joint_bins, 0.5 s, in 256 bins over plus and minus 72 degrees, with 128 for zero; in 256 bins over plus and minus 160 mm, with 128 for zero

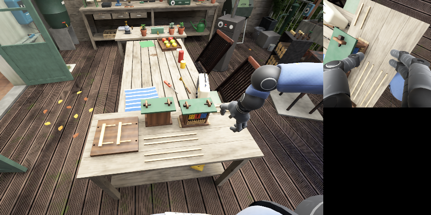R joints 110 71 -126 136 -71 -30 -53, 573 -440 238, 35 -14 -93, -87 -42 -27, 70, tips 0 -47 176, 15 45 178, -15 46 178. Torso joints 826. Base. Camera 133 -18 861, 68 -7 -73, -11 -99 -1

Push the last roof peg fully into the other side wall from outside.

128 129 127 131 128 126 129 118 128 128 128 128 128 128 128 128 128 128 128 128 128
